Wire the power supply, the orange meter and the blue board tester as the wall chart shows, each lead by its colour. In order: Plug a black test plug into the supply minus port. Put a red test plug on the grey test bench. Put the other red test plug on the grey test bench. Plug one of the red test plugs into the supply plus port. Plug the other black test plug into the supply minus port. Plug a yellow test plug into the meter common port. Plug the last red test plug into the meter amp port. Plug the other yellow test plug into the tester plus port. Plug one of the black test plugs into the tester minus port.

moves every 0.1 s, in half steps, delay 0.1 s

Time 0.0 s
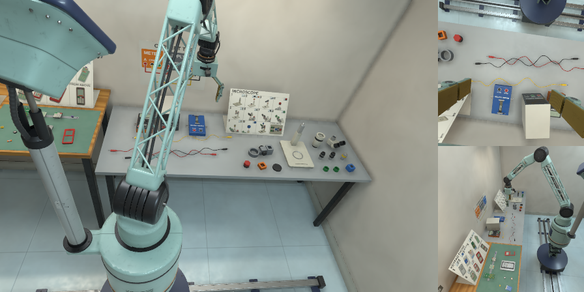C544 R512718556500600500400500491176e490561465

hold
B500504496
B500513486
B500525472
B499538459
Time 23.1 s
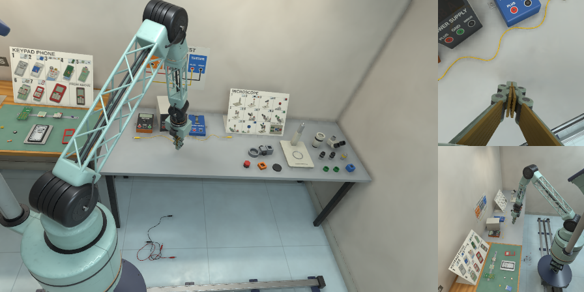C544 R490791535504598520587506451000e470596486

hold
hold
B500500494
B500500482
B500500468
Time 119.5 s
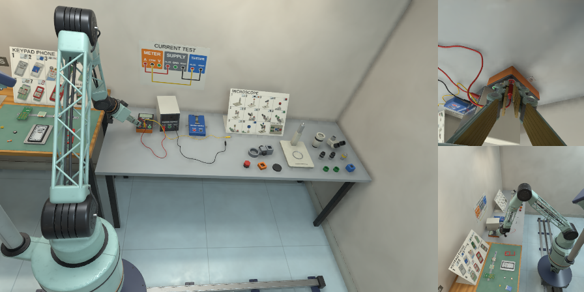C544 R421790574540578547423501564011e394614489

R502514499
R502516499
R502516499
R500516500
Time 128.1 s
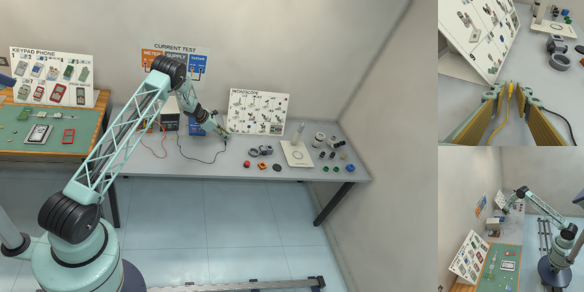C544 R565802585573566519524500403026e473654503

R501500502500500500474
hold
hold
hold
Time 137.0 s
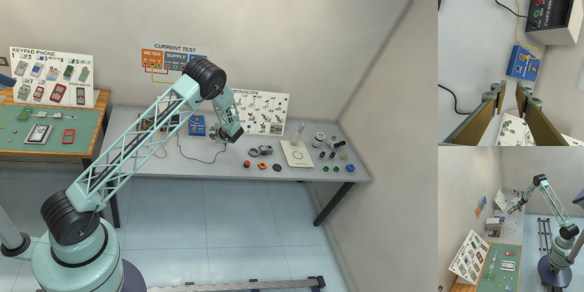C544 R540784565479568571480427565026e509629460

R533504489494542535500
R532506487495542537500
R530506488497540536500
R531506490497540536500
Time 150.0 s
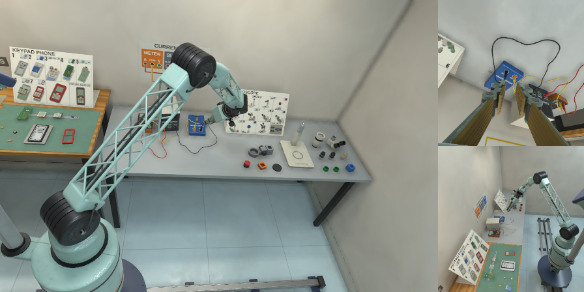C544 R531764566466581548418500443026e498618460

done
